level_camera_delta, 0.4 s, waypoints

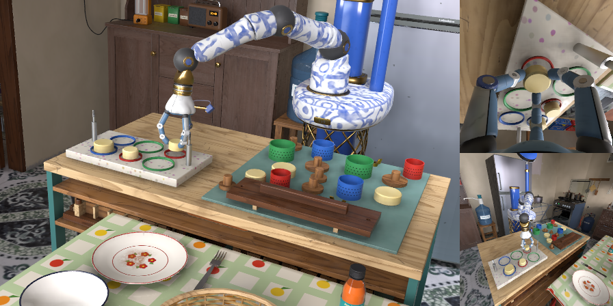R -127 627 1623, -7 99 -12, -51 -14 -85, 43, tips 0 -29 146, 26 15 146, -25 15 146. Base. Camera 698, 2 38 93, 100 -6 0

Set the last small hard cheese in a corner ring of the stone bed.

R498511494502500497485t500509497i488494496m510494496
